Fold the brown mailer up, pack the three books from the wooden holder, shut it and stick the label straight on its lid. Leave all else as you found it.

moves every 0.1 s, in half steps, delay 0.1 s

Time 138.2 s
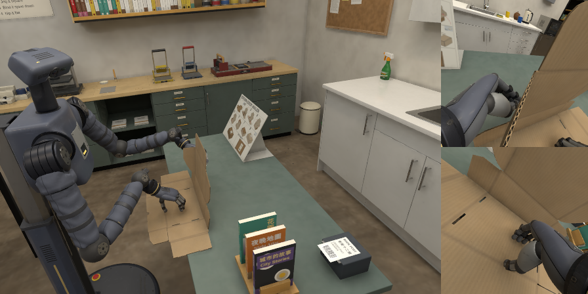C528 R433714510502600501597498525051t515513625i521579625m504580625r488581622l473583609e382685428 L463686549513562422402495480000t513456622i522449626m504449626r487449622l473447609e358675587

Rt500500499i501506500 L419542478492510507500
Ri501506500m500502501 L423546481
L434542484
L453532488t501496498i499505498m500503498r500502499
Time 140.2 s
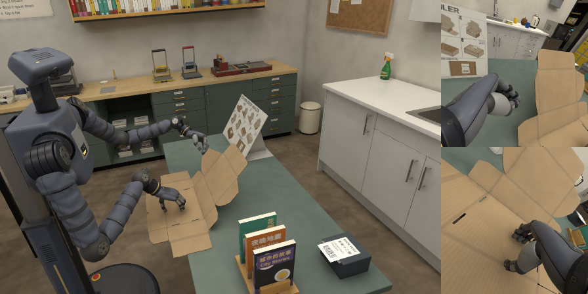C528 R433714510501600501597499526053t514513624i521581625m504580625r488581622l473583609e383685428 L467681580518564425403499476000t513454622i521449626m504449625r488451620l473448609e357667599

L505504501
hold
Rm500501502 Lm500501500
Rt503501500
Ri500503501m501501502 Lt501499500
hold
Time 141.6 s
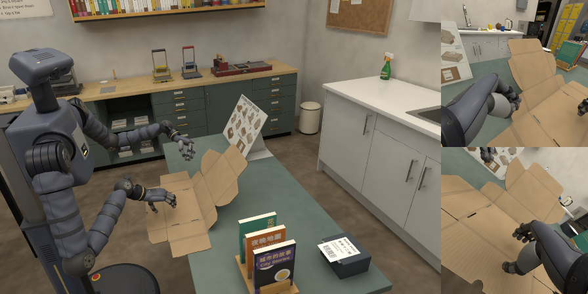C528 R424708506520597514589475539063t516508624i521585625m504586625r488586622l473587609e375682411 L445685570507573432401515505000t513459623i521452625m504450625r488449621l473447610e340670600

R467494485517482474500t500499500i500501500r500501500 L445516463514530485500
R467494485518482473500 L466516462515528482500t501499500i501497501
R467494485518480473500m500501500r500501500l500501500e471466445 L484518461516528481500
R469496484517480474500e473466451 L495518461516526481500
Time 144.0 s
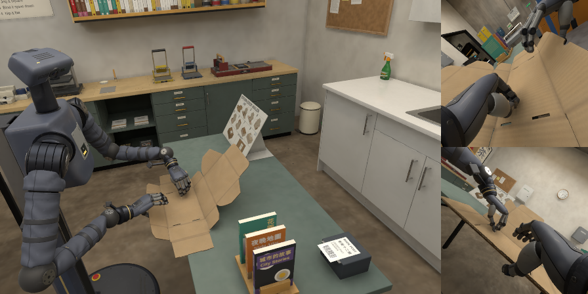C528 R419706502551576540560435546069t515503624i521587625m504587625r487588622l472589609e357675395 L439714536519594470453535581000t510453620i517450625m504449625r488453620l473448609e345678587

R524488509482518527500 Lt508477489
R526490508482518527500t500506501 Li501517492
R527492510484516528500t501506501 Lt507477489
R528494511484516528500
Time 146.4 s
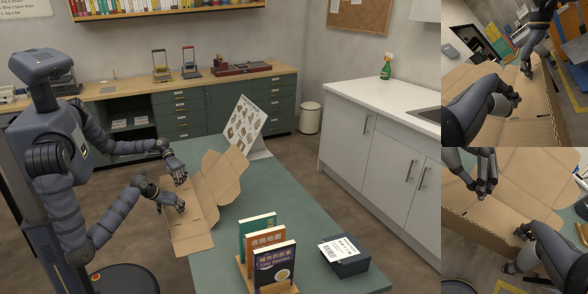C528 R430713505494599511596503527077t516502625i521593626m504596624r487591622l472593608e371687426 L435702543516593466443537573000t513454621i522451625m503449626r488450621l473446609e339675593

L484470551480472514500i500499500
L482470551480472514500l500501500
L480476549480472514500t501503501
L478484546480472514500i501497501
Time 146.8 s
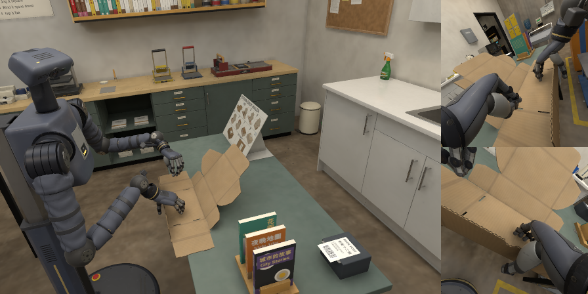C528 R430713505494599511596503527077t516502625i521593626m504596624r487591622l472593608e371687425 L430695553515588456425539554000t512456621i522452625m503449626r488450621l472445609e330673597

L471494541480474514500l500501500
L466504537481474516500t501502500
L464512533481472516500
L461516533480472514500
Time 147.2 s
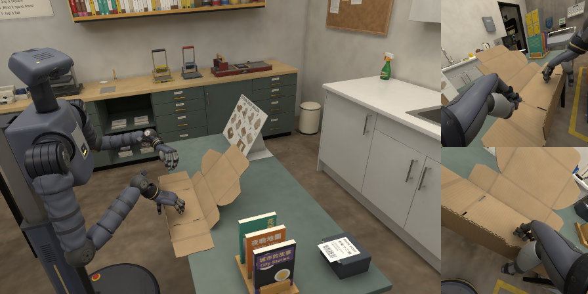C528 R430713505494599511596503527077t516502625i521593626m504596624r487591622l472593608e371687425 L424692562516583446412537531000t512456621i523451625m503449626r488450621l472447609e318671598

L460516531480472514500
L459516529480474514500t500502501
L459518525481474516500
L457520519483472515500
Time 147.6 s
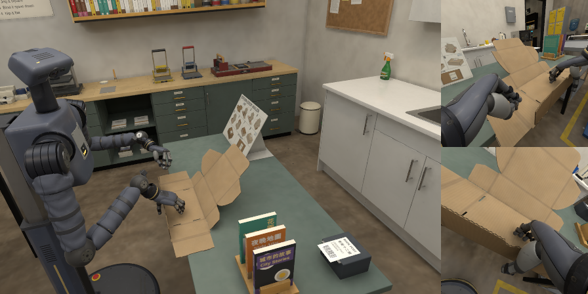C528 R430713505494599511596503527077t516502625i521593626m504596624r487591622l472593608e371687425 L415695568520576438405530507000t512457621i523451625m503449626r488450621l472447609e305668595

L453524503482472513500
L448528487480472514500m500501499
L448530468480474514500e437492438
L457530451482476513500e445496432
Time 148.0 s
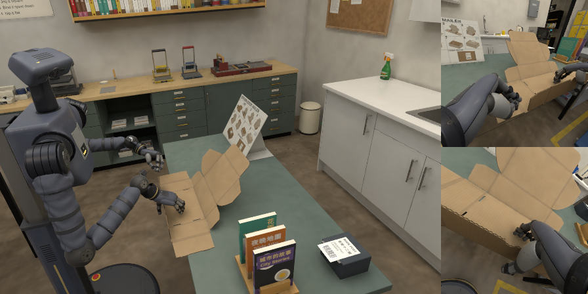C528 R430713505494599511596503527077t515502625i521593626m504596624r487591622l472593608e371687425 L404699569526570433403520484000t512457621i523451625m503449626r488450621l472447609e291666587

L486524427489484509500e473510439
L515514416m501501500e502526450
L522506443i500499501
L511502479i500499500m501502499
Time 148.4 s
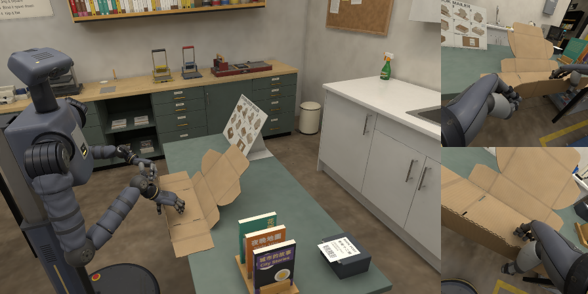C528 R430713505494599511596503527077t515502625i521593626m504596624r487591622l472593608e371687425 L400704555530565430405512470000t512457621i523451625m503449626r488450621l472447609e285668574

Lt500500501m500502499
hold
Li499501500
hold
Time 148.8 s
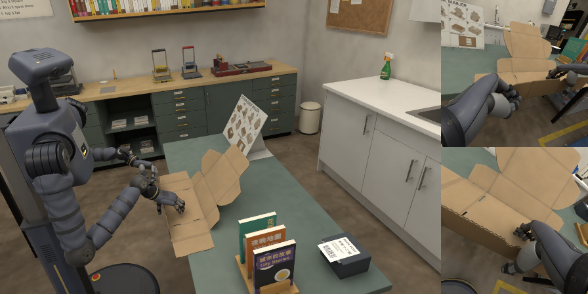C528 R430713505494599511596503527077t515502625i521593626m504596624r487591622l472593608e371687425 L401704552530565430405512471000t513457622i523450625m504449626r488450621l472447609e285669572

L521502504
L552504509498496501500
L577504507
L584502501501498502500
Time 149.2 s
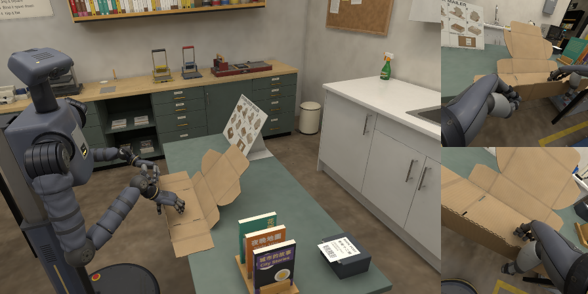C528 R430713505494599511596503527077t515502625i521593626m504596624r487591622l472593608e371687425 L406704553530565430405512470000t513457622i522450626m504450626r488450621l472447609e289672572

L581500487502502503500
L572500473505510509500i500502499
Rt500503500i500498500m500497502r500498500l500499500 L561500461507520512500
L545500454508526516500
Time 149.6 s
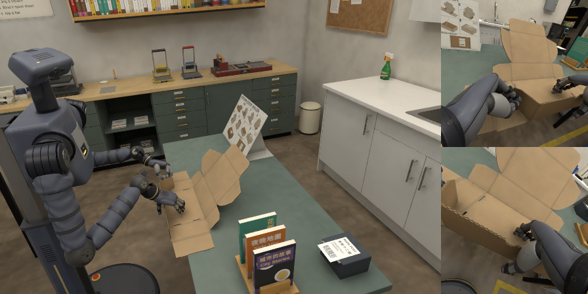C528 R430713505494599511596503527077t515502625i521593626m504596624r487591622l472593608e371687425 L422704550526567430404509472000t512458622i522451625m504450626r488450621l472447609e307680573

L529500452509526518500
L519500454510526517500
L510500454508528516500
L501500455508528516500e558502507
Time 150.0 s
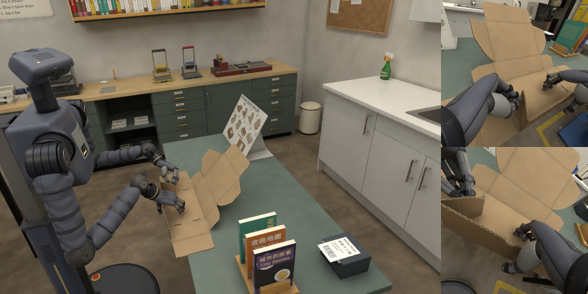C528 R430713505494599511596503527074t516505625i521591626m504595624r487590622l472592608e371687425 L428704540504573432400498492000t513457622i523451625m504450626r488450621l472447609e323683577

L495500456508524516500
L487500459507518512500i499503499m500502499l500501500
L495490487503510505500
L518470538500500500500t501496499
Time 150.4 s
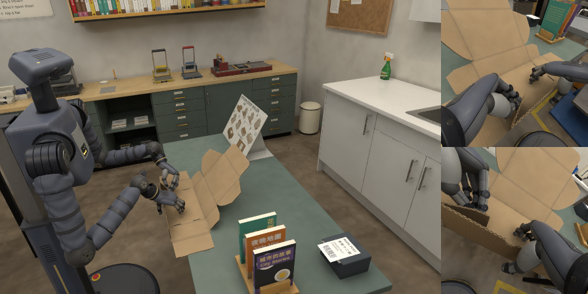C528 R430713505494599511596503527074t516505625i521591626m504595624r487590622l472592608e371687425 L426704531485576437401487509000t512457622i522451625m504450626r488450621l472447609e333683578

L531454570500488496500t502495499i499503499
L524452572500476488500t502494498i499504498m501503498
L516460565500470484500t502493498i499505498
L512468567500466484500t502492498i499506498r500501500
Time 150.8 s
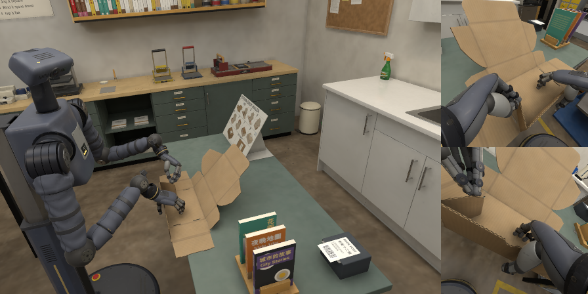C528 R430713505494599511596503527073t516505625i521591626m504595624r487590622l472592608e371687425 L430696542492577436400491501000t513456622i522450625m504449626r488450621l472448609e333681583

Rt500502500i500498500m500496502r500499500l500498501 L514484578500466484500t503492498m500504498
L517506590500470484500t502495498i499505498m500504498
L522522599501472486500t501502500i499502499m500502499r500499500l500499500e470500492
Rm500496501r500499500 L526528601501472486500r500499500
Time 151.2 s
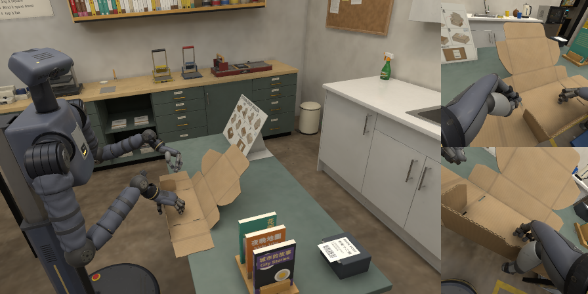C528 R430713505494599511596502527072t516506625i521590626m504595624r487589622l472590609e371687425 L433692559517576437403503477000t513455622i522450626m504449626r488450621l472448609e325680584

Rt499499500i500501500 L543532584500478488500
Rt499498500i500502500 L571536556500488496500i500501499
Rt499496500m500497502 L593538535499494498500i500501500
L602540525
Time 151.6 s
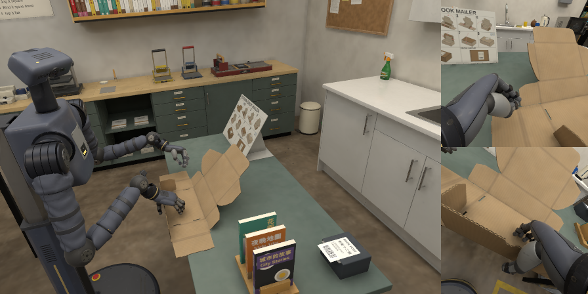C528 R430713505494599511596503527073t515505625i521591626m504596624r488588622l472590609e371687425 L443698576532574441408511463000t513457622i522450625m504449626r488449621l472447609e328681583

Rt500502500i500499500m500496502 L594538502
Rt500505500 L581532463
L540524446
L480512456503500501500
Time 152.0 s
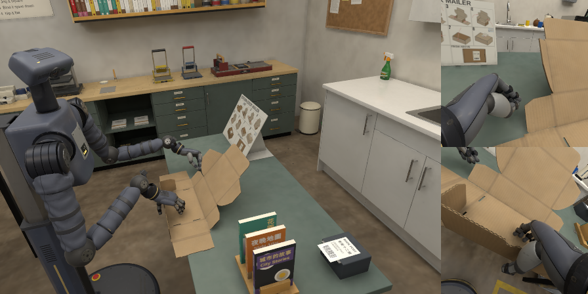C528 R430713505494599511596503527073t515504625i521591626m504595624r488588622l472590609e371687425 L462706577533573441408511462000t513457622i522450626m504449626r488449621l472447609e346681581

L436504471
L417510471t502493497i499508497m501505497r500501500l500501500
Rt501499500 L416518464t503485492i498515493m501509495r500502499l500501499e416512476
Rt501497500i500501500 L423512462498500501500
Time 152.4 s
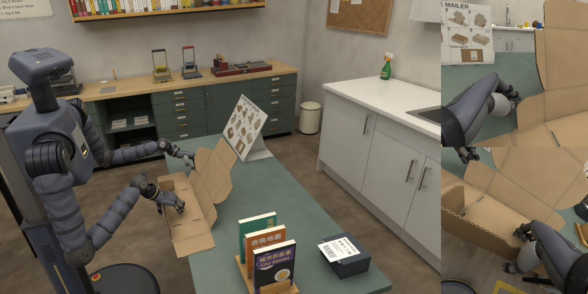C528 R430713505494599511596502527071t515506625i521590626m504593624r488588622l472590609e371687425 L453706571533574442408511462000t513453621i523448626m504448626r488450621l472447609e336683578

Rt500496500m500499502 L443498455498496501500t502492496i498507497m500506497
Rt500497500i500502500 L470494439498490501500i497505498m500507497
Rt500498500 L499490428499488503500t503483491i495511495m501510495r500501500e491516431
Rt500503500i500499499m501498501 L520492425499486503500t504479489i496514494m502510495e513512443
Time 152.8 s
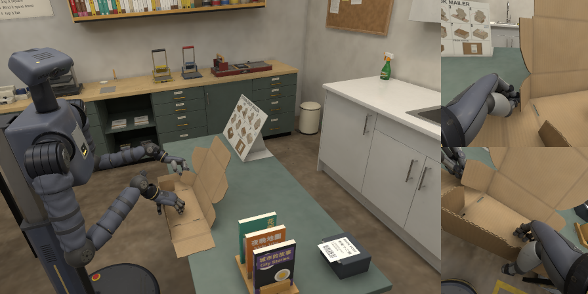C528 R430713505494599511596503527075t515502625i521592626m503593624r488588622l472590609e371687425 L440706560535574443410511458000t513452620i524453624m503449625r488451620l473448608e323685569

Rt501505500 L535494426499486503500t505479489i497511494m502509495r500501500e525510457
Ri500498500m500497502 L542498430499486503500i498512493e534508463
Rt500503500 L545502443499488503500t507478489i500512493e539506472
Rt500501500m500498502 L545506459499492503500t506482491i501510495m501510495e542504484
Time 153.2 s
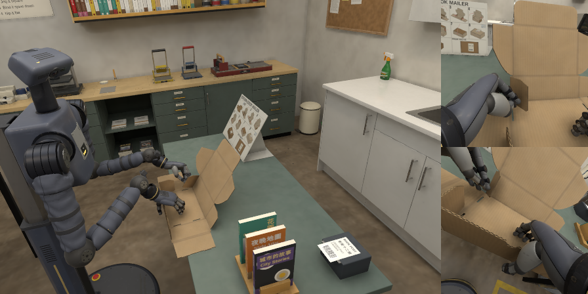C528 R430713505494599511596503527072t515505625i521590625m504593623r488588622l472590609e371687425 L446705545540574446414509449000t511451620i519455623m504447626r488452620l473448608e327688558

Rt500498500i500501500 L520494483500494500500t504490495i501504498m500507496r500499500e519498519
Rt500497500i500502500 L474474511t503499499i503500501m500505498r500498501l500499501e478490560
Rt500497500m500499502 L448462529503504493500t503504501i503497502m500501500r499494502l499495502e449484575
Rt500497500i500502500 L451466532507514484500t500524505i503477506m499487503r498478505l497481503
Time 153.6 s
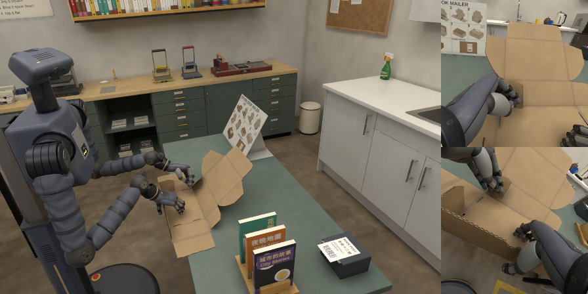C528 R430713505494599511596503527073t515504625i521591626m504593624r488588622l472590609e371687425 L449702541542575448417509445000t512451620i522454624m503447626r488452621l472448609e330687562

L463472527510520478500t501515502i501487502m499491501r500490500l500494500
L467476527513520476500t501522502i501482502m500490498r501490499l501487499
Rt500502500i500499500 L468474528515520475500t501519500i500481499m501484498r501486498l502486498
Rt500506501i500497500m501498502 L466474530515520475500t501525500i500475499m501480499r500478500l499479500
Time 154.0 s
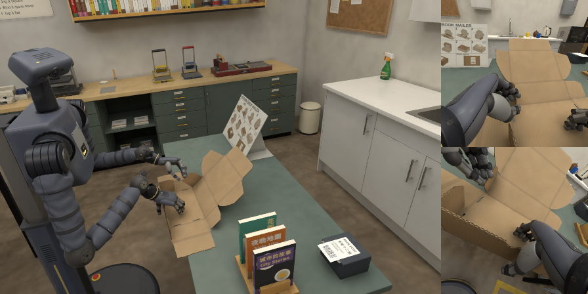C528 R430713505494599511596503527077t515500625i521593626m503593624r488588622l472590609e371686425 L440695547547572449414525456017t512469623i523438627m503437627r487437622l472436610e319682577

L465478528516520476500t501525500i498478499m501476500r500474500l498476497
Ri500499500 L463484527518520475500t502523501i498478499m500475500r500477501l500478494
Rt501500500i500501500 L459494529519522477500t501519500i499479497m500477500r500477499l502485494
Rt500499500 L453504531518522480500t501512498m500484499l501490495
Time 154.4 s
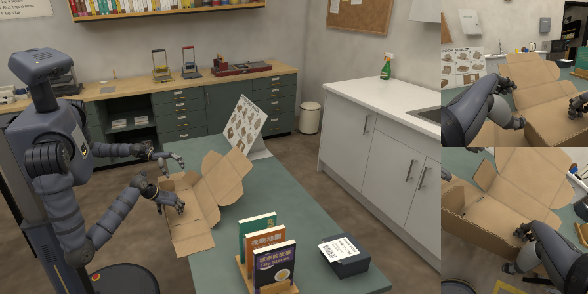C528 R430713505494599511596502527072t515505625i521590626m504593624r487588622l472590609e371686425 L432690553552570451415546474077t514500624i522408627m504409627r487408623l471406607e309671593

L450512533519522481500i499494498
L448516534519522481500t501502499i499497499
Rt500501500 L444518536518522480500
Rt500503500i500499500 L442520535518524480500
